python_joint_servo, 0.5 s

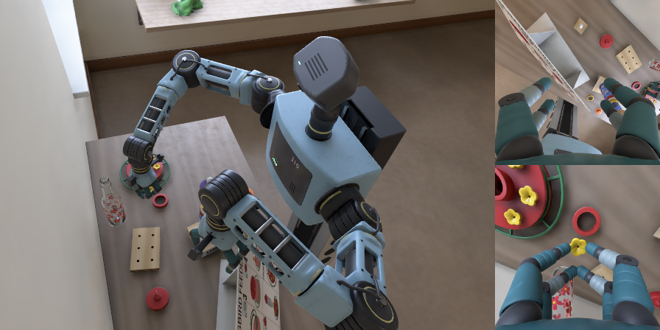R joints 87 55 -110 99 -96 68 105, 471 -264 92, 1 0 -100, -51 86 0, 18, tips 18 -16 130, 19 18 131, -19 5 127, -19 -6 127. L joints 124 50 -94 113 -60 102 7, 381 169 409, 0 0 -100, 52 -86 0, 72, tips 19 44 131, 19 -44 131, -19 -44 131, -19 44 131. Torso joints 695. Base. Camera 539 503 1162, -32 -55 -77, -91 40 10
right.servo_j([1.523, 0.963, -1.912, 1.733, -1.671, 1.188, 1.833])
right.gripper.move(0.018)
right.move_thumb(0.018, -0.016, 0.130)
right.move_index(0.019, 0.018, 0.131)
right.move_middle(-0.019, 0.005, 0.127)
right.move_ring(-0.019, -0.006, 0.127)
left.servo_j([2.172, 0.874, -1.635, 1.978, -1.054, 1.774, 0.117])
left.gripper.move(0.072)
left.move_thumb(0.019, 0.044, 0.131)
left.move_index(0.019, -0.044, 0.131)
left.move_middle(-0.019, -0.044, 0.131)
left.move_ring(-0.019, 0.044, 0.131)
torso.move(0.695)
base.move(0.000, 0.000, 0.000)

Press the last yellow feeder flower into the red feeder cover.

right.servo_j([1.490, 1.048, -1.883, 1.328, -1.515, 1.188, 1.918])
right.gripper.move(0.004)
right.move_thumb(0.018, -0.002, 0.125)
right.move_index(0.019, -0.007, 0.120)
right.move_middle(-0.019, -0.006, 0.121)
right.move_ring(-0.019, 0.005, 0.122)
left.servo_j([2.170, 0.875, -1.637, 1.982, -1.057, 1.771, 0.118])
left.move_thumb(0.018, 0.044, 0.131)
torso.move(0.697)
